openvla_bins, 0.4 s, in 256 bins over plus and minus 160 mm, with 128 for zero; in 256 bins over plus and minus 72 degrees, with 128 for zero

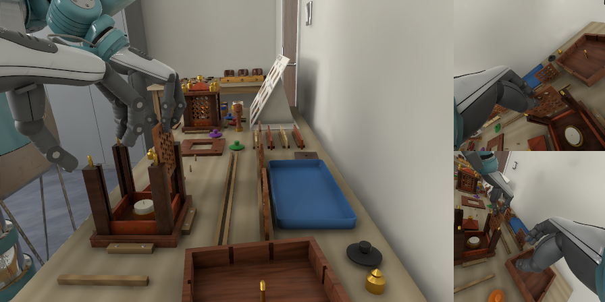R -139 -6 317, 10 75 65, 77 -48 43, 47, tips 15 16 124, 24 78 126, 6 78 126. L -112 -48 528, 13 93 35, -99 14 -1, 1, tips 17 -37 125, 24 -52 126, 7 -55 125. Base. Camera 1153, -5 -94 -34

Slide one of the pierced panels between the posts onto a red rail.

128 128 128 128 128 128 126 128 128 128 128 128 128 128 128 128 130 166 142 128 128 128 0 128 128 128 128 128 128 128 128 128 128 128 128
